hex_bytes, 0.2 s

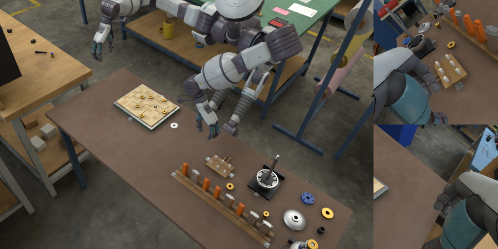R -407 1037 1479, 0 100 0, -50 0 -86, 79, tips 21 8 153, 30 108 155, 6 107 155. L 162 1128 992, 0 100 -1, -73 1 68, 42, tips 21 -27 154, 29 -90 155, 6 -89 155. Base. Camera 1243, 4 73 68, 100 -6 0

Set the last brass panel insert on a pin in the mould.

8008008008008008005578008008008008008008008008008AB53480D7ED7F7763A52800800800800800800800800800800800800
